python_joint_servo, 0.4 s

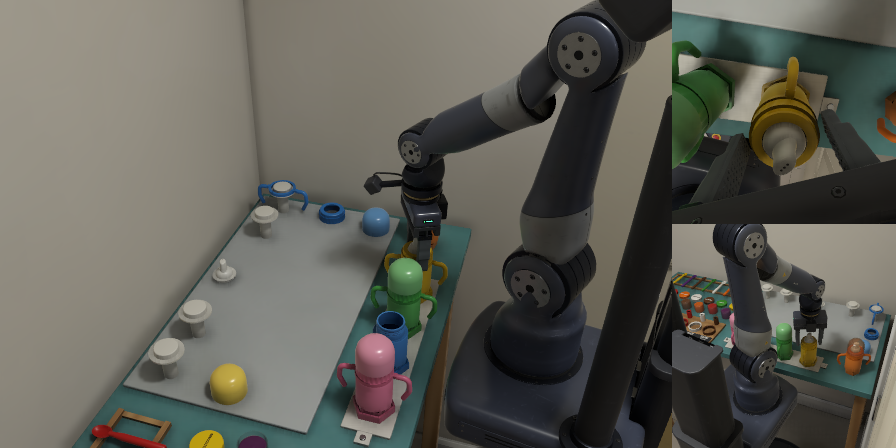R joints 16 5 123 0 52 131, 298 -67 106, 0 0 -100, 55 -84 0, 68. Torso joints 478. Base. Camera -20 899 883, 37 -73 -58, -90 -44 -1
arm.servo_j([0.275, 0.081, 2.149, 0.001, 0.910, 2.288])
arm.gripper.move(0.068)
torso.move(0.478)
base.move(0.000, 0.000, 0.000)

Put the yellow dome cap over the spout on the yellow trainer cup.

arm.servo_j([0.249, 0.009, 2.090, 0.000, 1.041, 2.256])
